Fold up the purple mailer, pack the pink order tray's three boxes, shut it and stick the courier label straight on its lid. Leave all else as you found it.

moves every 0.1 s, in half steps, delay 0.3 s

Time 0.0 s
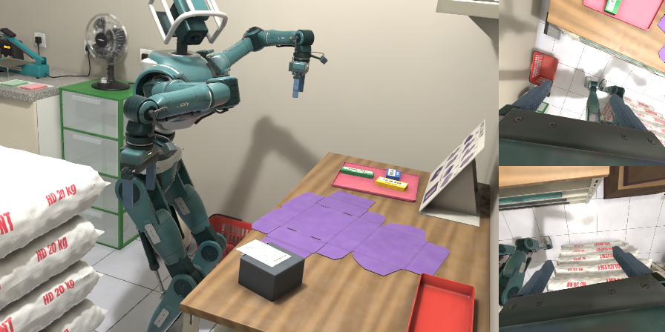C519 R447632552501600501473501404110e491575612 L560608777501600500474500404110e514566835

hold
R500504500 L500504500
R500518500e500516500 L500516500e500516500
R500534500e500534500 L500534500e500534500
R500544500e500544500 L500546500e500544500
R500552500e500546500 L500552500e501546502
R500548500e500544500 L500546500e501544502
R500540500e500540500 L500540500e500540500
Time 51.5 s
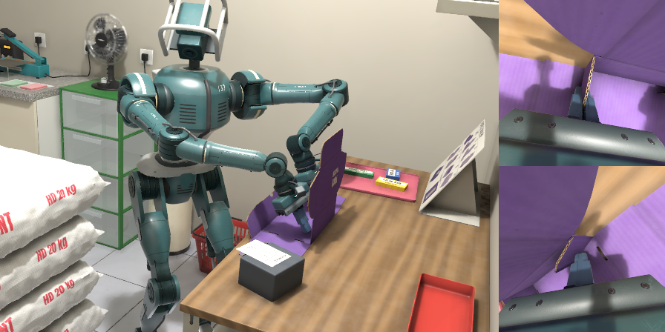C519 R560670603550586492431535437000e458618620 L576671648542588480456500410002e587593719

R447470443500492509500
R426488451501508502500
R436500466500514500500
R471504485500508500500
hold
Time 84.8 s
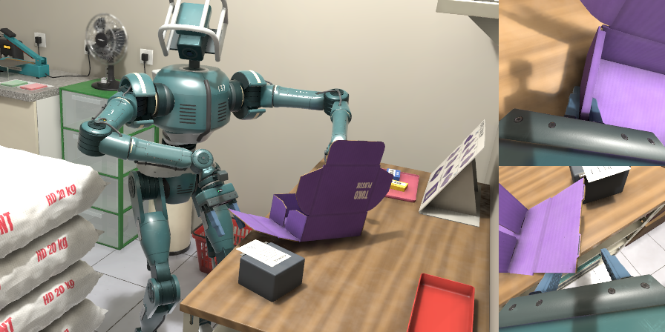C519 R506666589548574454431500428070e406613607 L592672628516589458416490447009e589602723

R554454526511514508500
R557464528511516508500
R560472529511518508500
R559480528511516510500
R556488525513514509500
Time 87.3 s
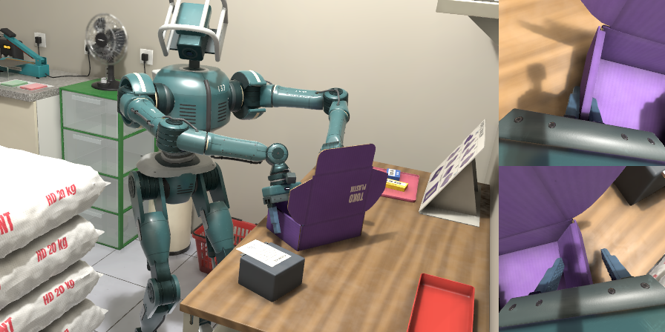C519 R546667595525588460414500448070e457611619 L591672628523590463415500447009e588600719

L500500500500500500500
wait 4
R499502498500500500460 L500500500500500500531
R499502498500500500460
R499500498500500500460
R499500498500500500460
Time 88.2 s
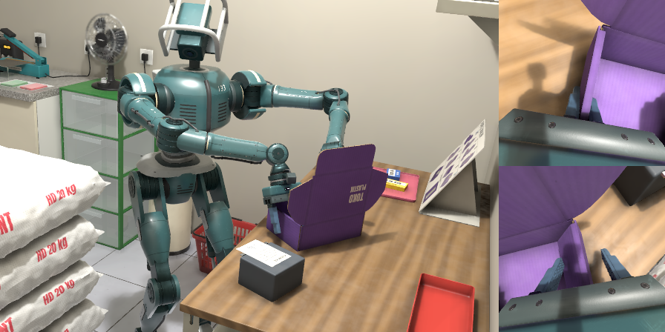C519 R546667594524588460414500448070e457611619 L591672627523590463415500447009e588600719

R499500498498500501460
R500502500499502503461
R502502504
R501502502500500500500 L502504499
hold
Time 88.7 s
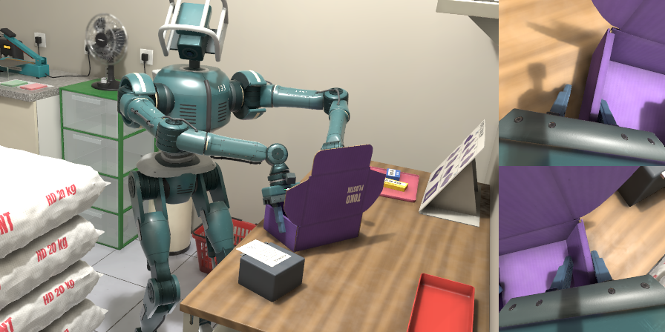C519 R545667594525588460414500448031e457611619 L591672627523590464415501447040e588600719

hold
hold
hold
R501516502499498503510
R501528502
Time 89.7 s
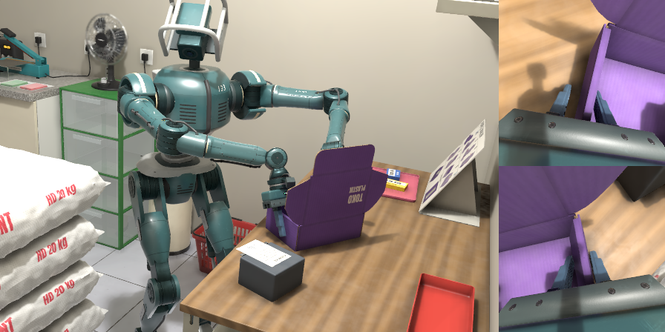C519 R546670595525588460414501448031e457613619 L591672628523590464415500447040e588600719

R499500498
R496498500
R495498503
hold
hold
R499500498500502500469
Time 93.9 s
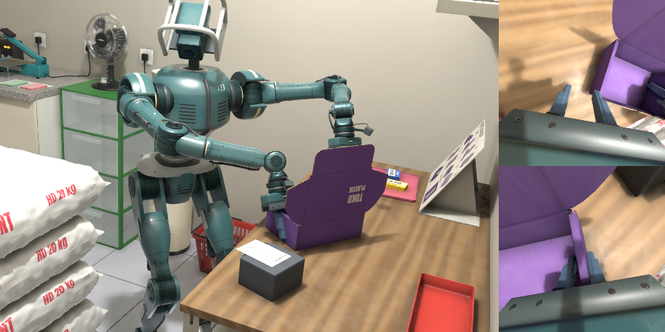C519 R545672595525588461414501448022e457615619 L594645650515591462420489441040e591594745

L505506491
L507508490
hold
L504504494
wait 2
R499538498
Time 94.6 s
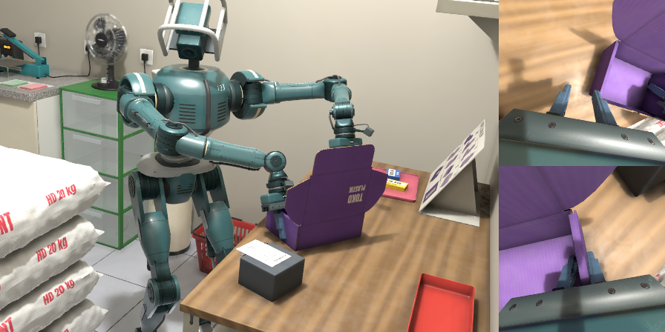C519 R545672595525589461414502448022e457615619 L595645649516591462420489441040e591594744

R499524498
R499508498
R499496498
R501494497
R500494496
R499498498
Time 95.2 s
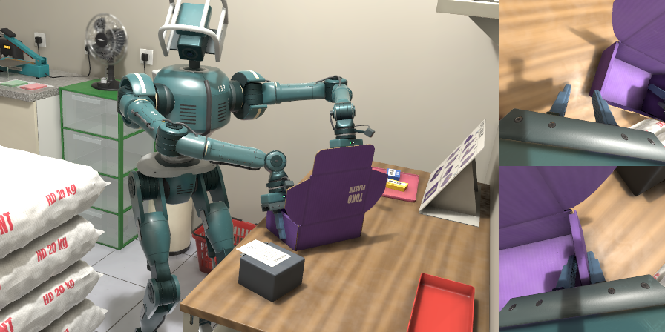C519 R545672595524589462414501448022e457614619 L595646648515591462420489441040e591594744

hold
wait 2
R499496498498500501510
R499490498
hold
hold
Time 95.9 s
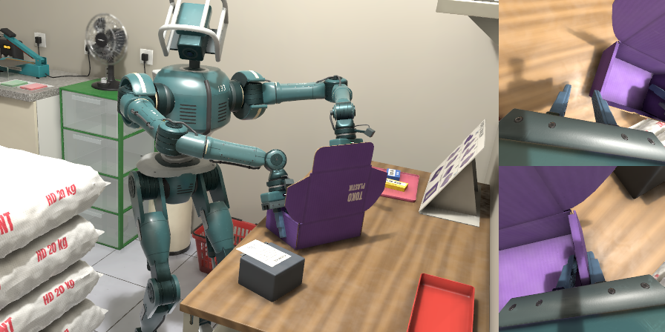C519 R545671595525588460414501448021e457613619 L595645648515591462420489441040e591594744

hold
hold
hold
R501502502
hold
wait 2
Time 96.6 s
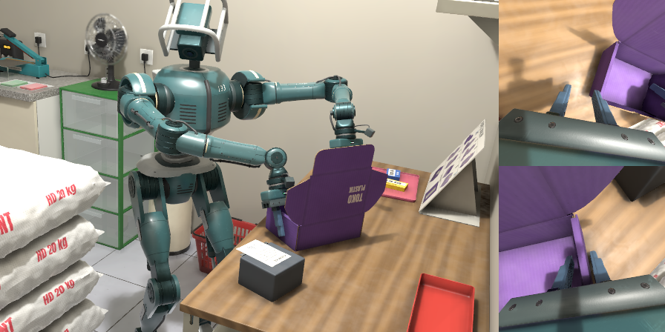C519 R545670595524588460414500448031e457613619 L595646648515591462420489441040e591594744

R500500500500500500469
hold
hold
hold
hold
hold
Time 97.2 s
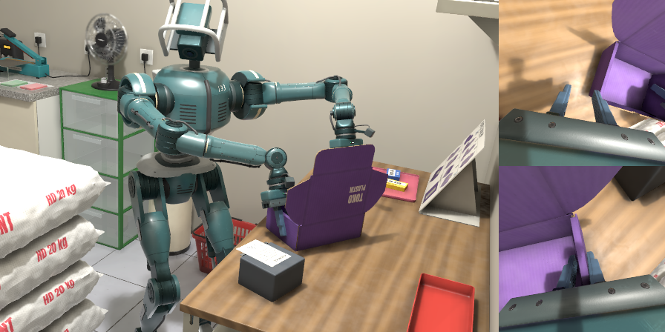C519 R545670595524588460414500448020e457613619 L595646648515591462420489441040e591594744

hold
hold
R500514500501500502497
R501524502
R500538500 L502502499
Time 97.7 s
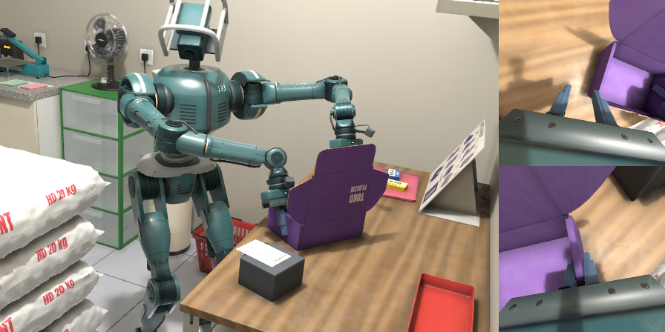C519 R545670595525588460414500448009e457613619 L595646648515591462420489441040e591594744

R500548500500500500506
R498554501
R497554499500500500506
R499554498
R499552498496500500500
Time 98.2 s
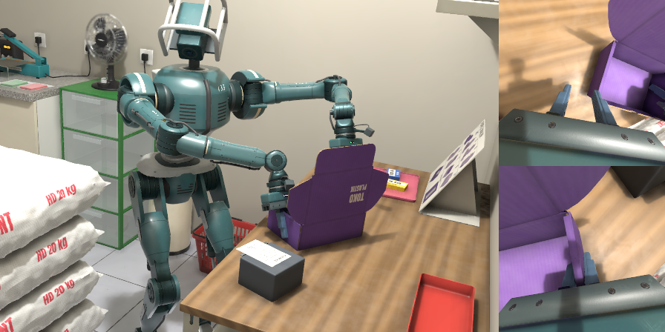C519 R545672595524588460414500449010e457614619 L595645649516591462420489441040e591594744

hold
hold
hold
R500524496495500498490 L517508536504494500528
R501502497 L529514577508486503500
R504496500495496498500 L531512591507482506500
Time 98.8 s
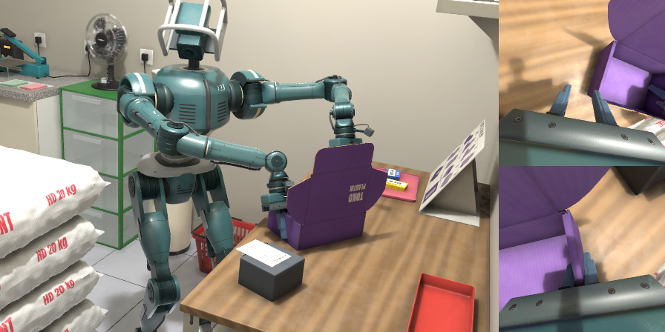C519 R545673595524589462414501449010e458614620 L595645649516591462420489441040e591594744

R511496506495490498500 L530508592508482503500
R514500511497486499500 L530510592508484503500
R518502516497482499500 L530512592508484503500
R521502521499478498500 L530512594508484503500
R524502524500476500500 L530512592509484505500
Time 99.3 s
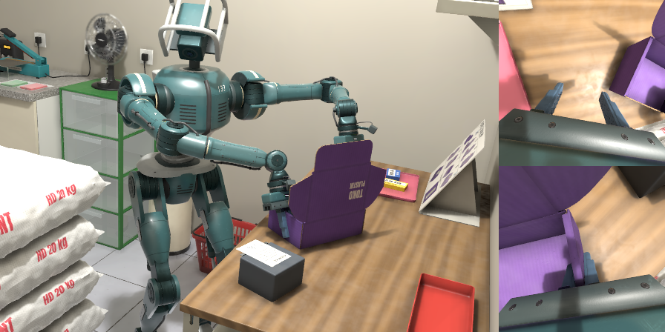C519 R546672596526589462417500444009e457614619 L602648670518594470429491430068e589598760

R529502529498474501500 L530512592509484505500
R530502530497472499500 L530512592509482505500
R530502532499472498500 L530512592509482505500e466530551
R532502531500474500500 L530512592508484503500
R532502531499474498500 L530512592506484504500
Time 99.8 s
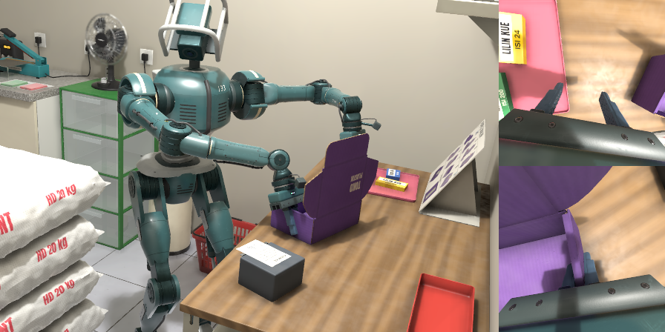C519 R553672603534589468432500427009e459614620 L610651697518596479441494420068e582605779

R530500530499476498500 L530512594507482506500
R527502529499478498500 L530512592507482506500
R523502527499480498500 L530512592509484505500e470522530
R519502522499484498500 L528510593509484505500e471520527
R517502517499490498500 L526510585507484506500e475512523
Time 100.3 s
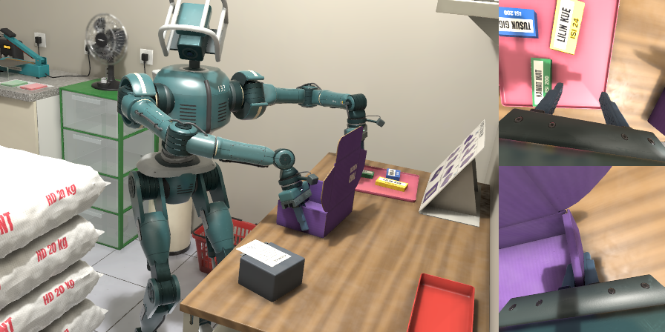C519 R561672612541589478452500412009e463615623 L618654723516598488455497411068e573613792

R511502508499494498500 L516508552e484506514
Le495500504
L502500499
hold
R501500497499502498536 L502504499
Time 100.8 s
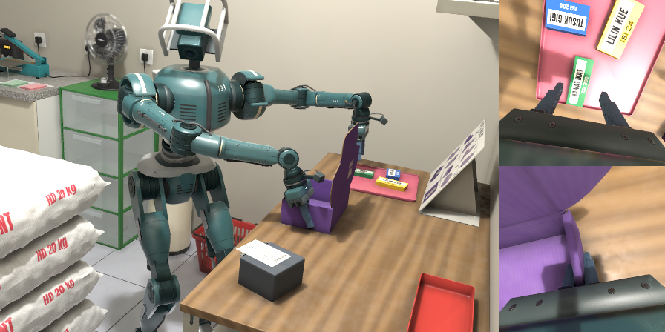C519 R565672617543589483463500407009e466616626 L623657743513599495466500406068e566617799

R499498498 L500520500
R497494499 L501536502
R497492499 L501542502e496506502
R494484501 L503542501e496508502
R479454507 L502540499
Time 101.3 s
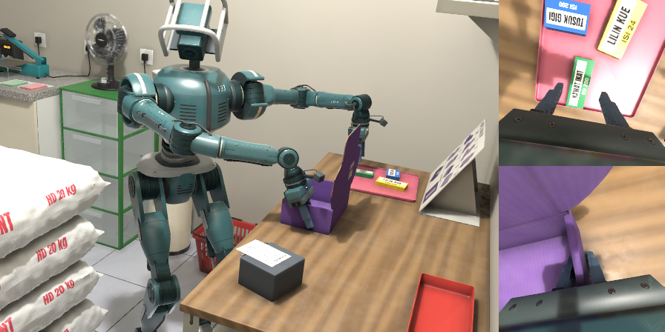C519 R565672617543589483462501407022e466615626 L624659743513599495466500406068e565617799

R462422513 L500536500
R451410514 L498532501
R446416507503502501500e452462467 L500530500
R432440483505504502500 L500518500
R421466458510504502500 L500506500
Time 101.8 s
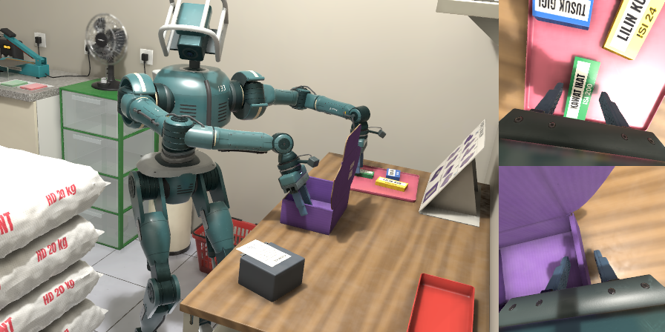C519 R558659619544588482462500408045e461610621 L624671743513599495466500406068e565617799

R414482443512506503500
R414490439512508503500
R416492438511508504500
R422494441511506504500 L500500500500498500500
R453496465
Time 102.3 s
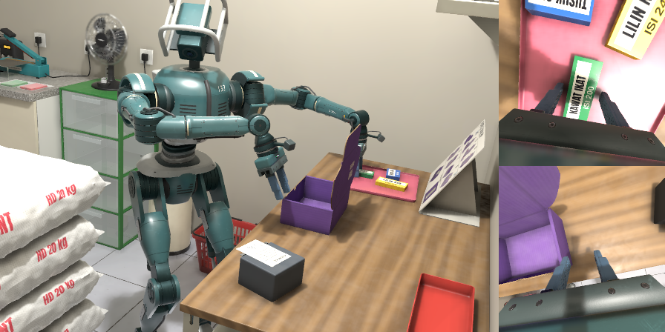C519 R540647611542590486459505409045e442604611 L624674743513599495466500406068e565617799

R484500490
hold
R500500500500502500500
R500500500
hold
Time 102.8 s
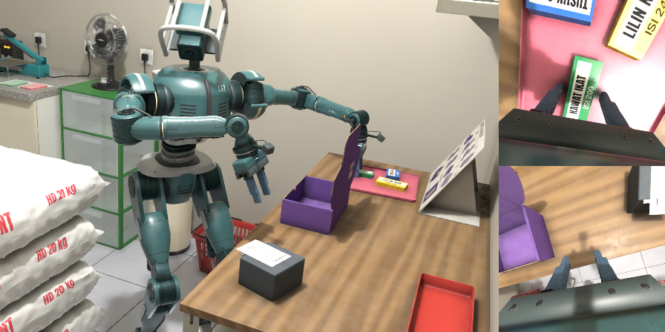C519 R525645600540591490455510411045e428604607 L624674743513599495467500406068e565617799

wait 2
L499498503
L498498505
L498498505
hold
L498500501
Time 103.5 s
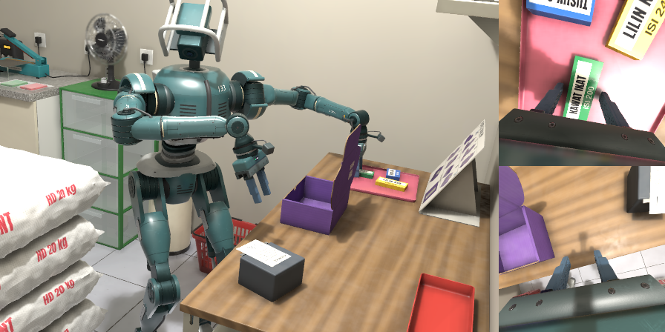C519 R525645600540591490454511412045e428604607 L624674743513599496467500406068e565617799

hold
hold
L500500500500500500460
L500500500500500500460
L500500500500500500460
L500500500500500500460
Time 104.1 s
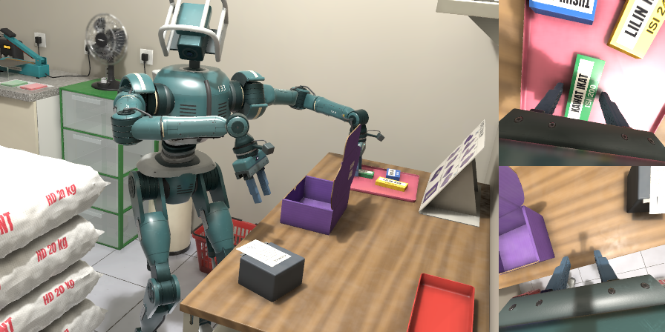C519 R525645600540591490454511412045e428604607 L624674744513599496467500406068e564617800

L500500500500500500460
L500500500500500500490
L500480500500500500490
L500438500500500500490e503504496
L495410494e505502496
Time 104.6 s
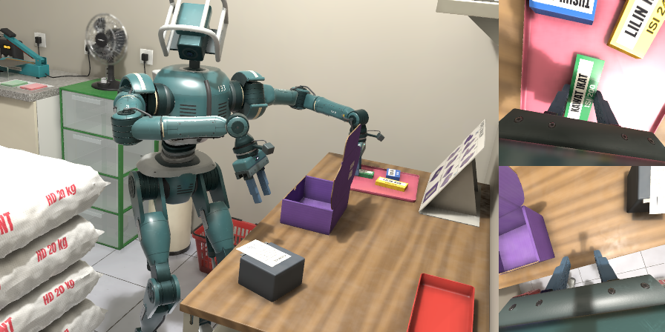C519 R525645600540591490454511412045e428604607 L624674744513599496467500406044e564617800

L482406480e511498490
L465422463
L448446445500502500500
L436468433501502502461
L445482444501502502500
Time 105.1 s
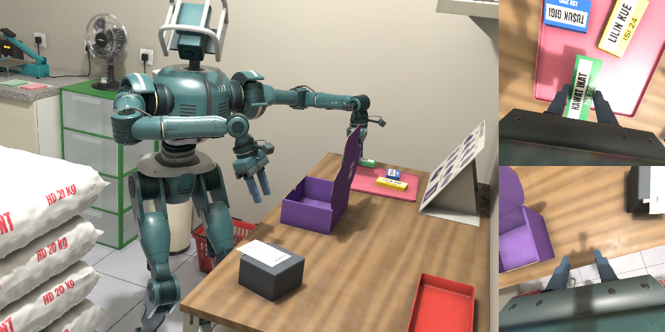C519 R525645600540591490454510412045e428604607 L622657742513599495467500406045e565617799

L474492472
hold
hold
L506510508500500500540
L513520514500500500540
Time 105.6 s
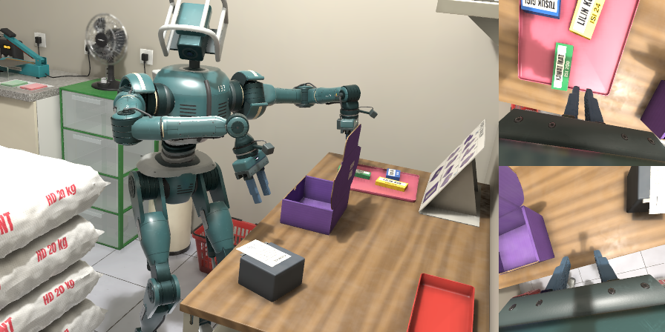C519 R525646600540591490454511412045e428604607 L609648728513599496466500406012e569614795

L517526517500498500540
L516524519500498500540
L516524519500500500540
L515524517500500500540
L517524517499498498533
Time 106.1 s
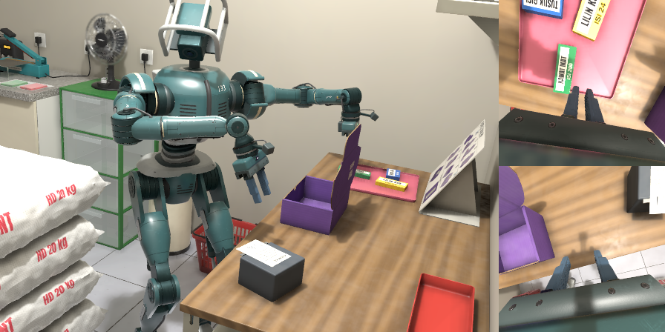C519 R525645600540591490454511412045e428604607 L612652731513599496466500406017e568615797

L517524517
L515524517
L515524517e492508506
L515524517500498500500e495510503
L514526516
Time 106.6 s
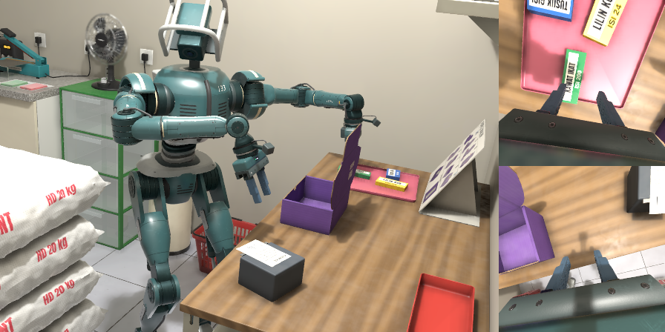C519 R525645600540591490454511412045e428604607 L616658736513599495467500406058e565615799

L510530511
L505534506
L502540504
L501542502
L500528500
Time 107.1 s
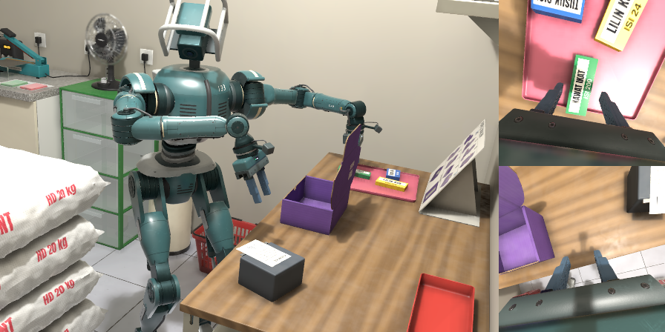C519 R525645600540591490454511412045e428604607 L620666740513599496468500405068e564616800

hold
hold
hold
L500500500
L500500500500500500460
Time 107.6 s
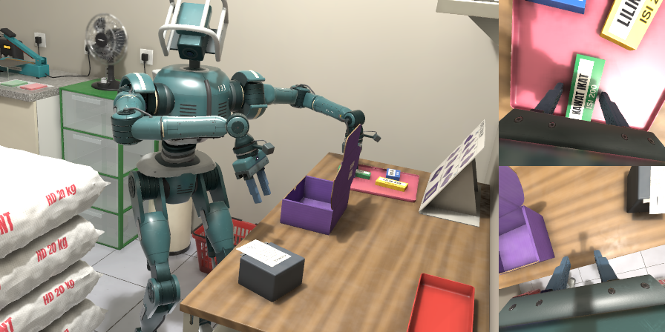C519 R525645600540591490454511412045e428604607 L620674741514599496468500405068e564616800

L500500500500500500460
L500500500500500500460
L500500500500500500460
L500500500500500500460
L500500500500500500490
L500492500500500500490
L500454500500500500490e498506501
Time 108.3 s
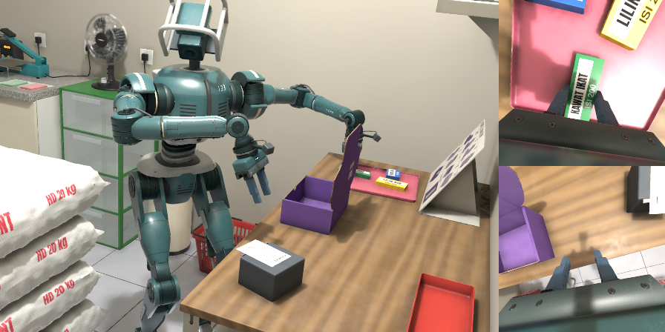C519 R525645600540591490454511412045e428604607 L620674741514599496468500405045e564616800

L498414496e503506496
L486402484e511498490
L470410468e519490484
L451436448501502502500e524488480
L436460433e527486477
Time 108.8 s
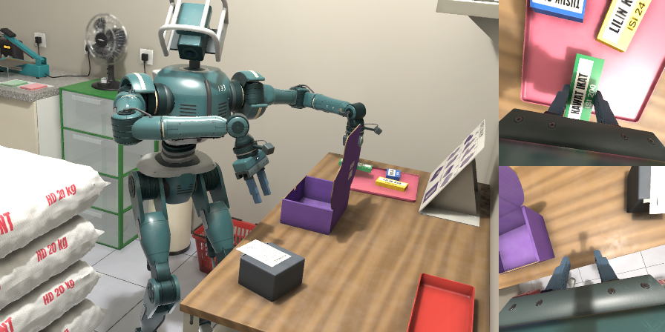C519 R525645600540591490454511412045e428604607 L620664740514599495468500405044e564617800

L431472424e533486467
L434478420500502500500
L439486416
L442490412499502503500
L446494408499504503500
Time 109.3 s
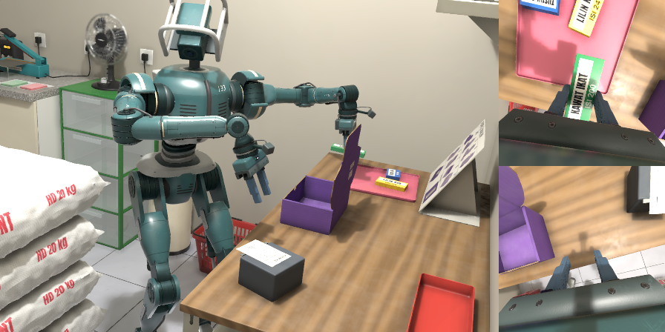C519 R525645600540591490454510412045e428604607 L606647725514599496467500405044e571613794

L452498406
L455502404
L459504402
L461504401498502501500e527462401
L462504403500504500500
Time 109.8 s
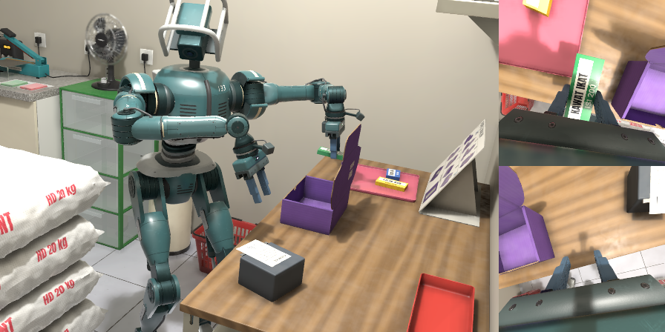C519 R525645600540591490454510412045e428604607 L591645700513599496465500406044e584604776

L462504403
L461504401498502501500
L461504401
L461504401
L463504401499502498500e480482399
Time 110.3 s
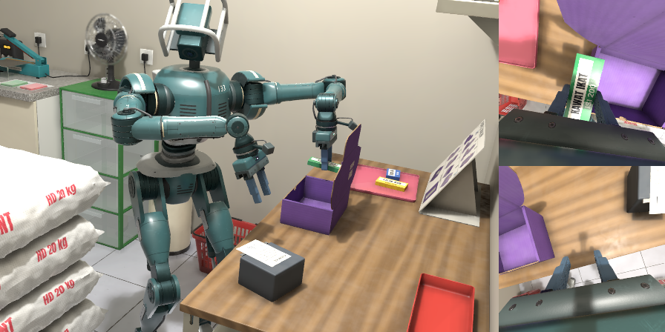C519 R525645600540591490454510412045e428604607 L580646672513599496464501407044e591594748

L464508404
L469526415497502499500
L478548429498502501500
L492566460
L503576488
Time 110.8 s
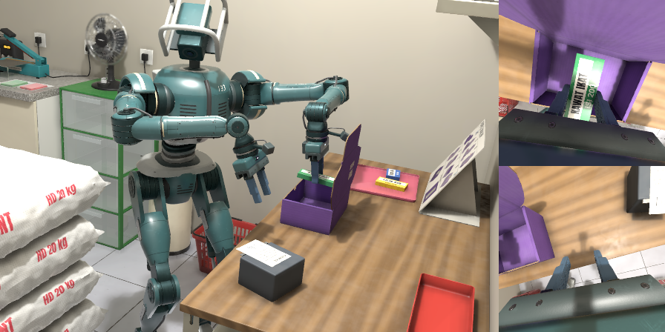C519 R525645600540591490454510412045e428604607 L570647647513599496462501407044e587590718

L508574498
L508566498
L504554500
L501540502
L501522502
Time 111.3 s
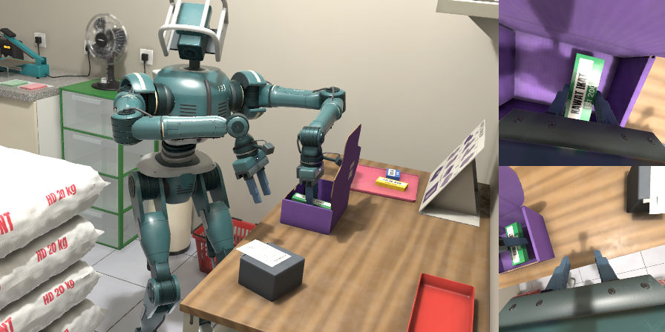C519 R525645600540591490454510412045e428604607 L566665635513599495462500408044e583598707

L500508500
hold
hold
L500500500500500500500
hold
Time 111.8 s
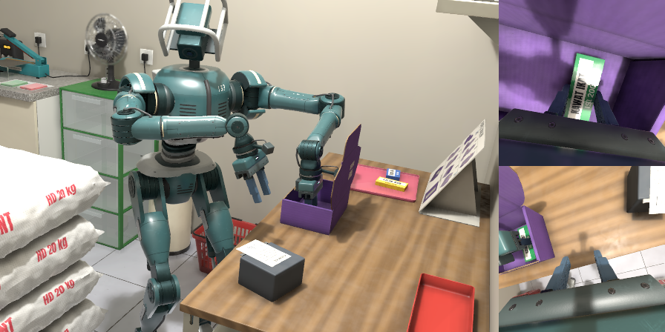C519 R525645600540591490454510412045e428604607 L567674635514599494462500408044e583602707

hold
hold
L500500500500500500538
hold
hold
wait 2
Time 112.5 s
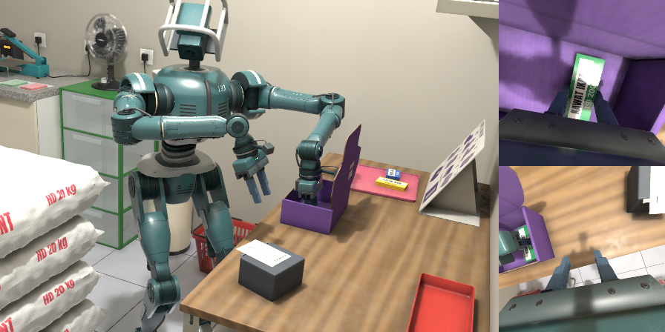C519 R525645600540591490454511412045e428604607 L567674635514599494462500408049e583602707

hold
hold
hold
L498484501501500502500
L493446503501502502500
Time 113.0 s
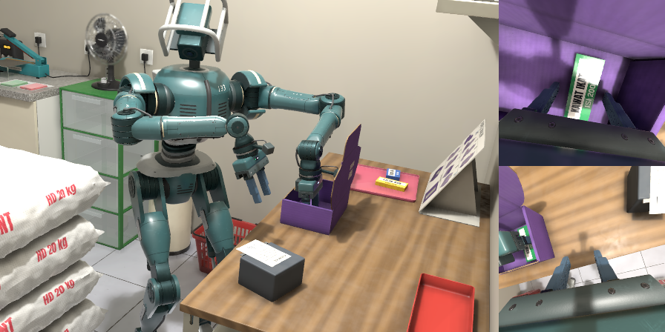C519 R525645600540591490454511412045e428604607 L567674635514599494462500408082e583602707

L489412505
L488398508
L495408518
L510430544499500498500
L524452570
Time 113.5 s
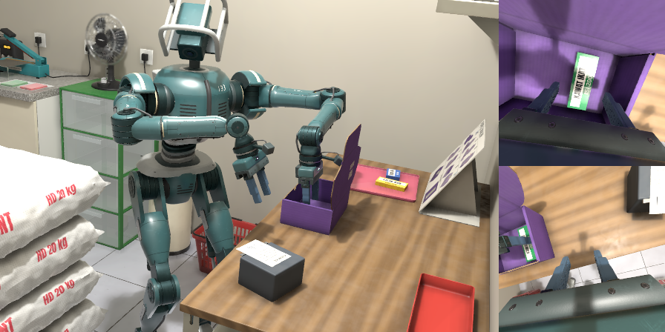C519 R525645600540591490454511412045e428604607 L565663635513599494461500408082e584598708

L536476587499502498500
L540492591498502496500
L541498593500502496500e518506600
L541498593500502496500e511508603
L541498593498502496500
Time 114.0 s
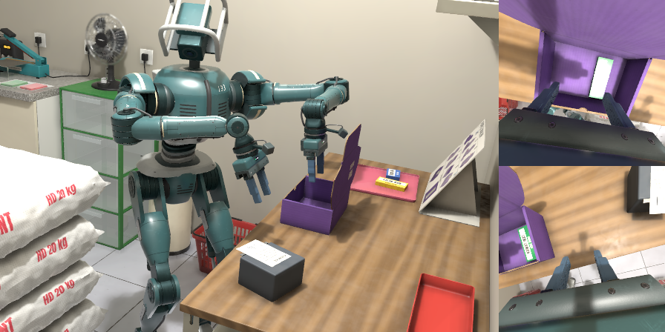C519 R525645600540591490454511412045e428604607 L570646653515599493460499408082e588591724

L541496593498502496500
L541496593500502496500
L543496592500502496500
L543498592500502496500
L546498589498502496500
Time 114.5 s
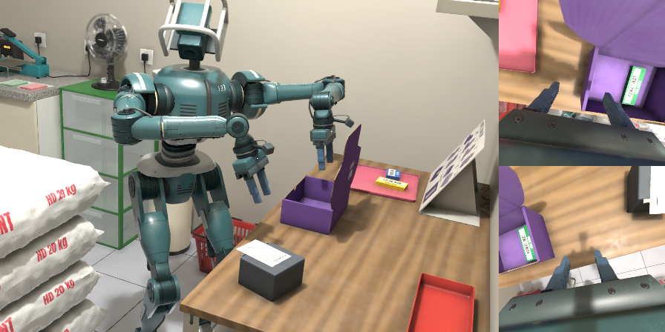C519 R525645600540591490454511412045e428604607 L582645679519598490458499409082e590596754

L553500586498502496500
L563504579500502496500
L575508567499500494500e461530558
L584512553497500495500e469526539
L591516539497502495500e481518522
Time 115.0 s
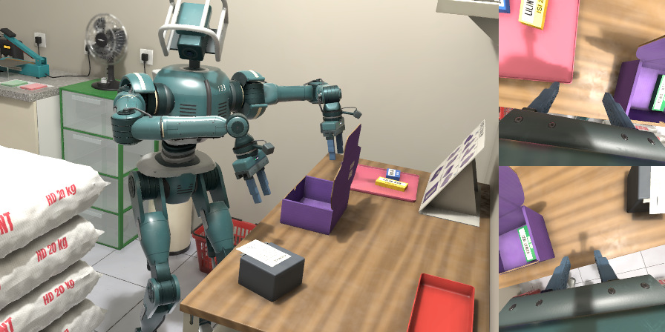C519 R525645600540591490454511412045e428604607 L595645704522597488456499410082e581606782

L596520526
L600522515500502496500
L601522508499502494500
L602524506497502495500
L601524504497502495500
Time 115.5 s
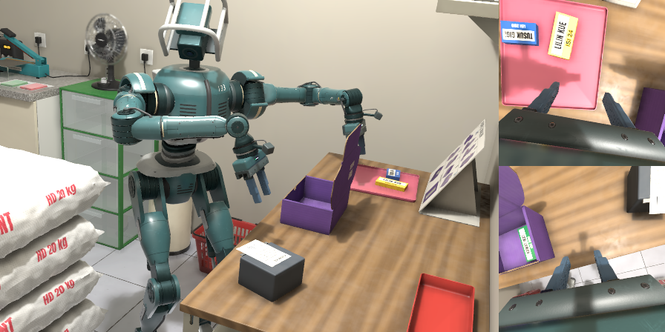C519 R525645600540591490454511412045e428604607 L619649717525596487455499411082e574611791

L601524504497502495500
L585520502497500495500
L546510499
hold
hold
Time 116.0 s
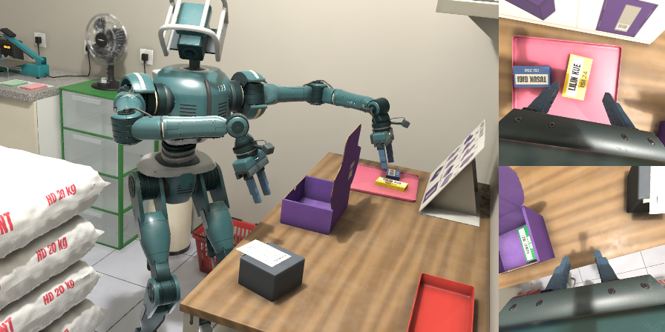C519 R525645600540591490454510412045e428604607 L647655719529594484453500412082e579607784

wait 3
L499500498
hold
hold
L501526497
L500552496500502500500
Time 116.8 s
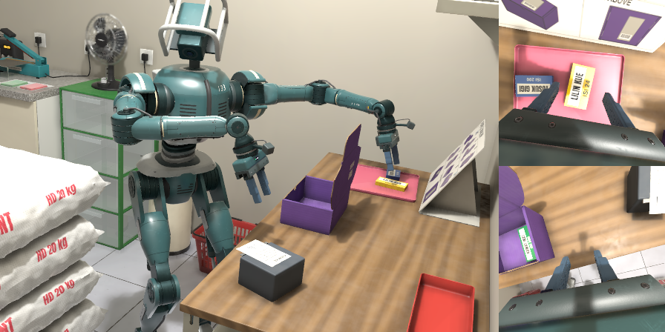C519 R525645600540591490454511412045e428604607 L650656719530594484453500412082e581606781

L501558497
L499552498
L498546501
L500540500
L500524500
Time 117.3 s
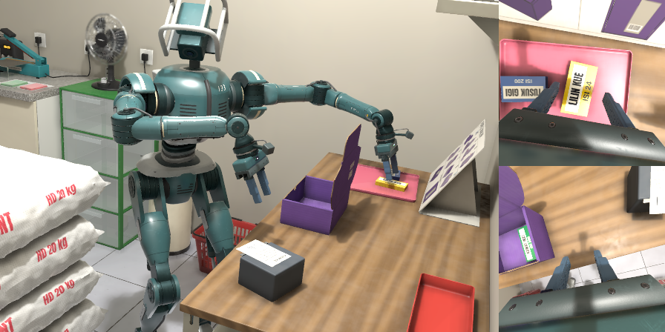C519 R525645600540591490454510412045e428604607 L651666718530594484453500412082e581606780

hold
hold
hold
hold
hold
L501498502
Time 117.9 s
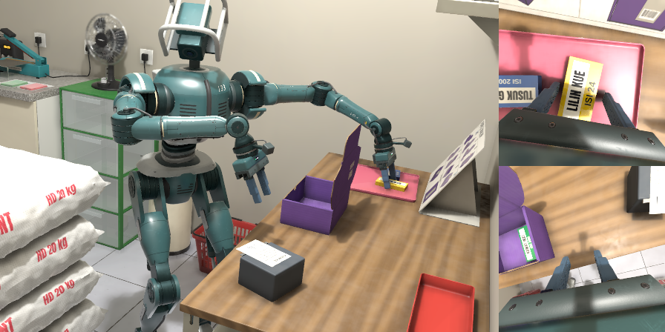C519 R525645600540591490454511412045e428604607 L650673718530594484453500412082e582606779

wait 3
L500500500500500500460
L500500500500500500460
L500500500500500500460
L500502500500500500460
L500502500500500500460
